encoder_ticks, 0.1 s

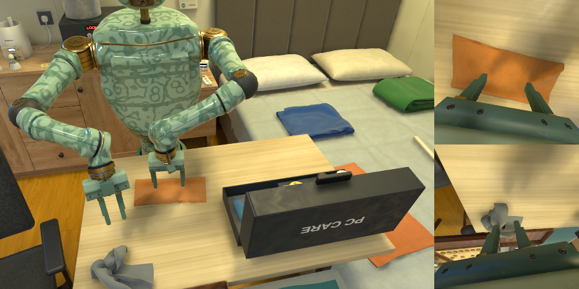R joints 85 32 -79 85 -144 84 16, 646 -149 114, 42 11 -90, -25 97 0, 31. L joints 98 11 -110 93 -117 82 -127, 457 9 37, 0 0 -100, -12 -99 0, 81. Torso joints 272. Base. Camera 1301 -11 811, -79 17 -59, 21 98 0
3014,2407,1150,3012,410,3009,2225,31,3163,2170,795,3105,713,2986,600,81,272,0,0,2048

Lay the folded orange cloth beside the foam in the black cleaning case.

3014,2407,1150,3012,410,3009,2225,31,3149,2168,787,3096,704,2973,604,81,272,0,0,2048
